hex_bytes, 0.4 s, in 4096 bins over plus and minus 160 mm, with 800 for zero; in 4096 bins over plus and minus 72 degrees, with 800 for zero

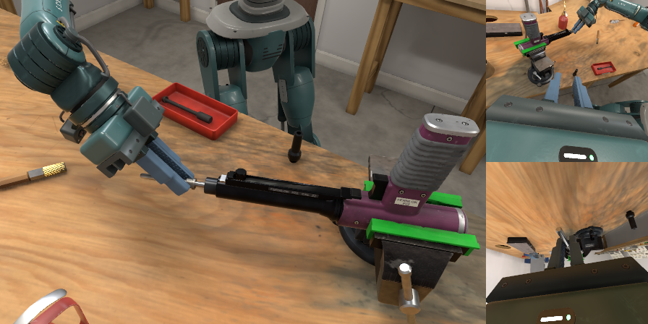R -60 382 348, 68 71 -18, 18 8 98, 11. L 351 194 580, -71 54 -45, -54 1 84, 24. Base. Camera 514, 4 70 71, 100 -6 0

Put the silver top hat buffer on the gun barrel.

7AC80184C7FA8297FFEF7800800800800800800C74800800800
